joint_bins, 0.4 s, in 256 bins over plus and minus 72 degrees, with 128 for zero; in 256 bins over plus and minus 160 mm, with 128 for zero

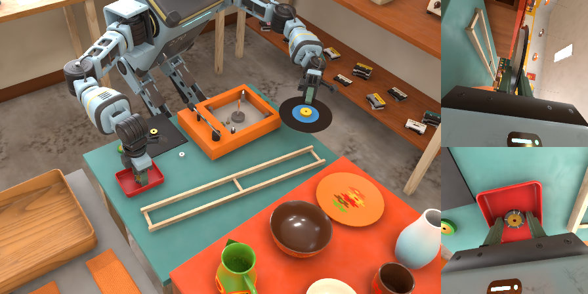R joints 128 74 -94 70 -89 91 -80, 507 -613 16, 0 0 -100, 97 -24 0, 48. L joints 118 9 -93 46 11 28 -14, 765 -73 132, 43 -90 -1, 1 0 100, 13. Torso joints 298. Camera 1231 -1097 1030, -44 54 -72, 75 66 3

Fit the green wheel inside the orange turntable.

131 128 130 128 127 133 128 118 128 128 128 128 128 128 128 0 128
